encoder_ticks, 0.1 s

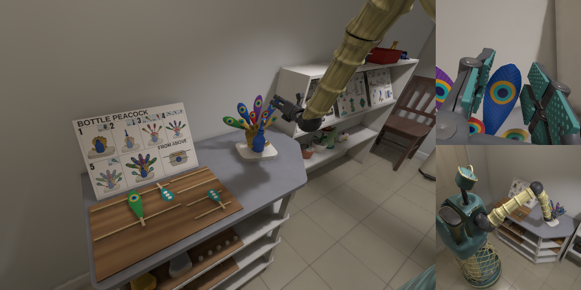R joints 127 20 -14 105 -14 68 -147, 885 -536 1040, 98 -21 -4, -20 -86 -48, 43. Torso joints 676. Base. Camera 204 158 1376, 74 -40 -54, -45 -89 4
3497,2279,1888,3239,1893,2820,370,43,676,0,0,2048

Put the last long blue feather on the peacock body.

3493,2280,1892,3239,1894,2823,366,34,675,0,0,2048
